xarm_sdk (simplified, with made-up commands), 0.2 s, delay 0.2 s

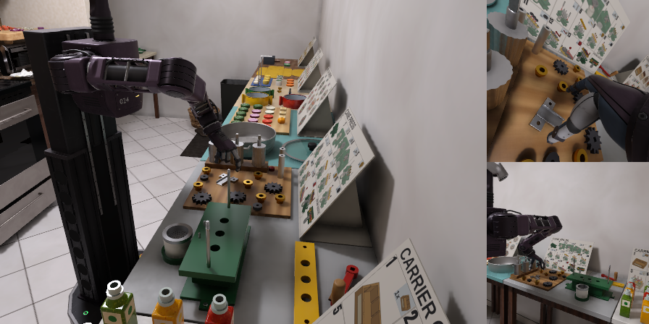R 420 100 899, 0 -1 -100, 97 -22 0, 81, tips 13 -9 104, 20 84 106, 6 88 105, -8 33 55, -18 33 50. Base. Camera 874 -845 1408, -35 83 -43, 92 39 2
arm.set_servo_cartesian([419.7, 100.0, 899.1, -179.9, 0.6, 77.2])
arm.set_gripper_position(850)
arm.move_thumb(12.7, -8.8, 103.5)
arm.move_index(19.7, 84.2, 105.9)
arm.move_middle(5.6, 87.8, 105.4)
arm.move_ring(-8.5, 33.4, 55.5)
arm.move_little(-18.1, 33.0, 50.2)
base.move(0.0, 0.0, 0.0)

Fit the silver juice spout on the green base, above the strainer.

arm.set_servo_cartesian([419.1, 114.4, 869.7, -180.1, 0.2, 77.4])
arm.move_thumb(12.9, -9.3, 103.6)
arm.move_index(19.9, 87.4, 104.3)
arm.move_middle(5.5, 88.0, 105.4)
arm.move_little(-17.9, 33.0, 50.3)
base.move(0.0, 0.1, 0.0)
